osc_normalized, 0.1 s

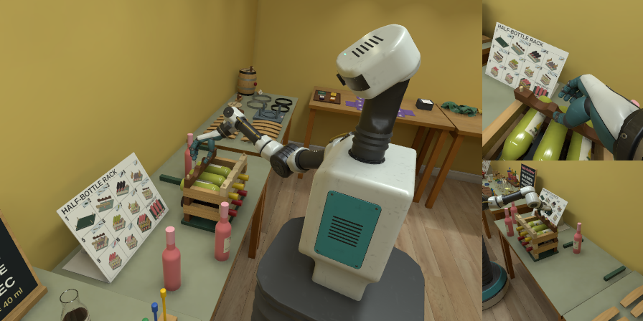R 624 -367 259, 2 41 -91, 94 30 15, 33, tips 15 23 124, 21 71 125, 4 71 125, -12 71 121, -27 73 109. Base. Camera -26 596 902, 38 -79 -48, -88 -47 7

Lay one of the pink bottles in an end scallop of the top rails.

[-0.044, 0.050, 0.022, 0.086, 0.000, -0.061, 0.22, -0.001, -0.038, 0.000, 0.000, 0.036, 0.001, 0.000, 0.038, 0.000, 0.000, 0.037, 0.000, 0.000, 0.040, 0.000, 0.000, 0.000, 0.000]
